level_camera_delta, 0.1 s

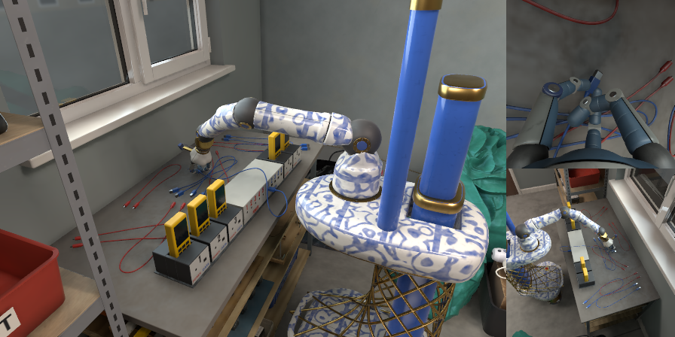R -269 725 1373, -27 86 42, 71 -12 70, 14, tips 0 -9 143, -18 -10 95, -6 15 147. Base. Camera 1501, -2 47 88, 100 4 0

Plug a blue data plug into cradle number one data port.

R500501501500500500498t500521487i500500500m510476490 B500500500
